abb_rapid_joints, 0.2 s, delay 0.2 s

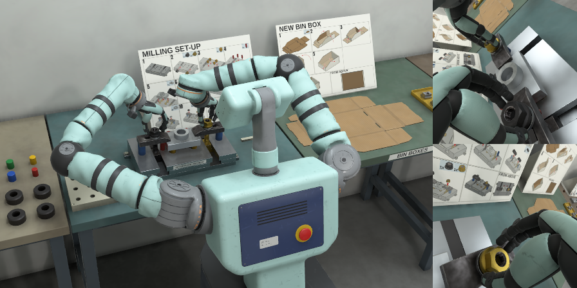R joints 145 27 -106 83 -116 121 -86, 541 0 133, 0 -1 -100, 49 -87 0, 36, tips 12 15 104, 20 63 106, 5 64 105. L joints 97 76 -57 100 145 -85 -9, 542 176 132, 0 0 -100, -17 99 0, 37, tips 13 -15 105, 20 -64 105, 6 -64 106. Torso joints 111. Base. Camera -824 523 1135, 74 -30 -60, -35 -94 4
T_ROB_R: MoveAbsJ [144.8,26.7,-105.9,83.1,-115.8,120.9,-86.5], vmax, fine, tool0;
T_ROB_R: g_MoveTo 36.3;
T_ROB_R: Set_thumb [12.1,14.7,104.4];
T_ROB_R: Set_index [19.9,63.4,105.5];
T_ROB_R: Set_middle [4.9,63.7,105.4];
T_ROB_L: MoveAbsJ [96.6,76.3,-57.0,99.8,144.5,-84.5,-9.4], vmax, fine, tool0;
T_ROB_L: g_MoveTo 36.8;
T_ROB_L: Set_thumb [12.8,-14.7,104.9];
T_ROB_L: Set_index [20.1,-64.2,105.3];
T_ROB_L: Set_middle [5.6,-64.0,105.8];
Set_torso [111.2];
Set_base [0.0,0.0,0.0];

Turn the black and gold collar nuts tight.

T_ROB_R: MoveAbsJ [141.0,40.5,-99.1,102.4,-123.7,98.1,-101.3], vmax, fine, tool0;
T_ROB_R: Set_thumb [11.7,14.1,104.4];
T_ROB_R: Set_index [19.9,63.5,105.5];
T_ROB_R: Set_middle [4.9,63.8,105.3];
T_ROB_L: MoveAbsJ [103.8,82.9,-65.5,116.0,113.5,-72.1,43.1], vmax, fine, tool0;
T_ROB_L: g_MoveTo 36.4;
T_ROB_L: Set_thumb [12.9,-14.6,104.9];
T_ROB_L: Set_index [19.9,-64.5,105.3];
T_ROB_L: Set_middle [5.6,-64.1,105.7];
Set_base [-0.2,-0.1,0.0];
